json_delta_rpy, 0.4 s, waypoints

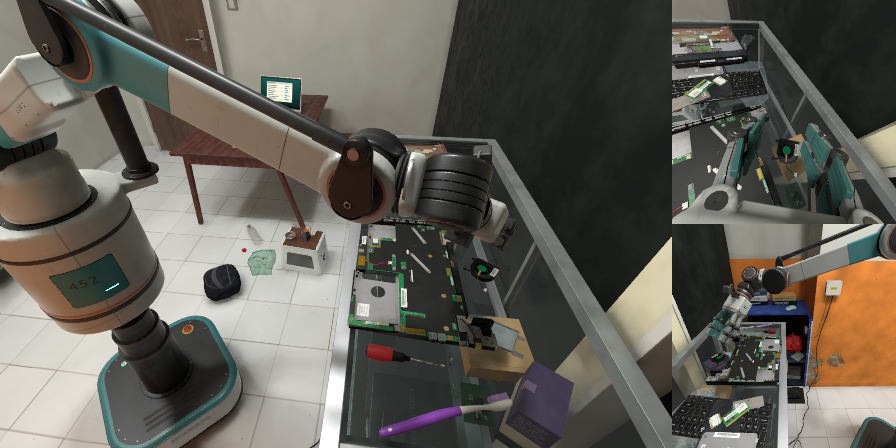R 723 623 1104, -13 75 -65, 99 17 1, 60. Camera 910 151 1462, -62 48 -63, 61 79 0

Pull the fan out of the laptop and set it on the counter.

{"arm": {"position": {"x": -14.0, "y": -11.9, "z": 23.4}, "rotation": {"roll": 0.0, "pitch": 0.1, "yaw": 0.2}}}
